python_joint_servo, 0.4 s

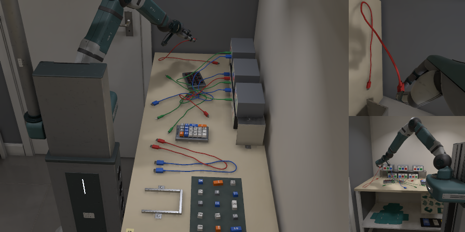R joints 34 34 100 -14 -64, 622 -401 193, 17 -76 -62, 98 22 0, 4, tips 16 33 125, 16 59 125, 6 45 63. Torso joints 665. Base. Camera -1346 -427 1184, 80 5 -60, 6 -100 0
arm.servo_j([0.587, 0.596, 1.750, -0.252, -1.123])
arm.gripper.move(0.004)
arm.move_thumb(0.016, 0.033, 0.125)
arm.move_index(0.016, 0.059, 0.125)
arm.move_middle(0.006, 0.045, 0.063)
torso.move(0.665)
base.move(0.000, 0.000, 0.000)

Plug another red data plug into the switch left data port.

arm.servo_j([0.586, 0.596, 1.750, -0.253, -1.123])
arm.gripper.move(0.000)
arm.move_thumb(0.017, 0.046, 0.121)
arm.move_index(0.018, 0.048, 0.121)
base.move(-0.098, 0.000, 0.000)
